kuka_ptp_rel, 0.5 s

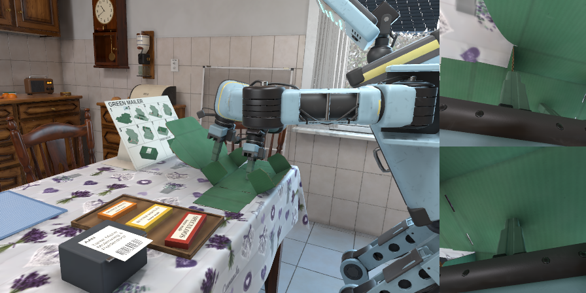R joints 102 18 -88 90 -103 69 -105, 505 21 15, 3 31 -95, -5 -95 -31, 0. L joints 117 29 -91 90 -104 80 -120, 598 130 107, 24 -2 -97, -4 -100 1, 0. Torso joints 369. Base. Camera 201 1069 394, 37 -90 -24, -92 -38 3

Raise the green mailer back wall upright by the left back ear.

R: PTP_REL {A1 -0.02, A2 -0.01, A3 0.00, A4 -0.07, A5 0.03, A6 -0.02, A7 -0.06}
L: PTP_REL {A1 -2.40, A2 6.20, A3 -2.68, A4 17.45, A5 -10.91, A6 -1.80, A7 13.09}
L: GRIP(0.4)
